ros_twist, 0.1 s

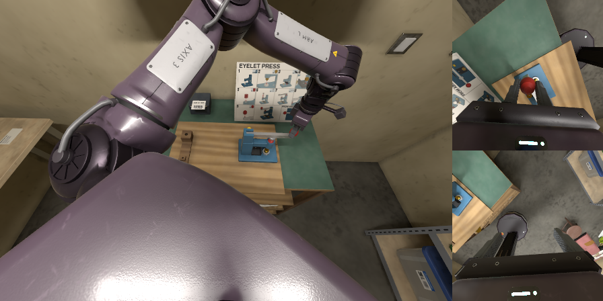R 416 -299 423, 0 0 -100, 0 -100 0, 110. L 565 73 204, -2 0 -100, -100 -5 2, 32. Base. Head 40 59. Camera 109 42 685, 39 33 -86, 64 -77 0

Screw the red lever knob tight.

right_twist: {linear: {x: 0.000, y: 0.000, z: 0.000}, angular: {x: 0.00, y: 0.00, z: 0.00}}
right_gripper: {position: 0.110}
left_twist: {linear: {x: 0.000, y: 0.000, z: 0.000}, angular: {x: 0.01, y: -0.01, z: -0.33}}
left_gripper: {position: 0.026}
cmd_vel: {linear: {x: 0.000, y: 0.000}, angular: {z: 0.00}}
head: {pan: 0.00, tilt: 0.00}
